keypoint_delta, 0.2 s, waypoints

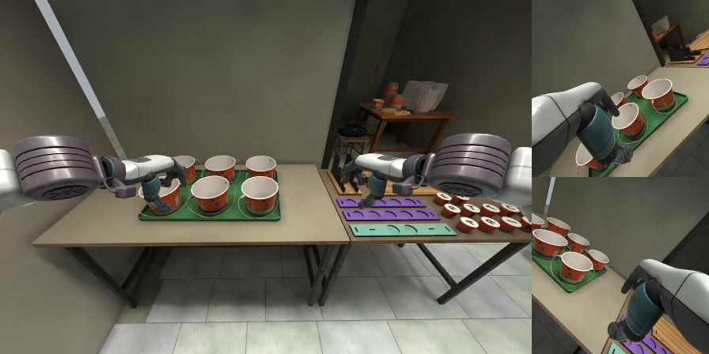R 261 334 408, -7 96 26, -25 -27 93, 45, tips 21 13 152, 21 103 153, 9 54 93. L -267 335 400, 6 96 26, -24 27 -93, 46, tips 21 -13 152, 21 -103 153, 9 -54 93. Base. Head 0 35. Camera 1417, 0 57 82, 100 0 0

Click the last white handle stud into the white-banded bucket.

R508498493501498501504502494t500500500i500499500m500500500 L494498498501498502499502493t500500500i500501500m500500500 B500500500
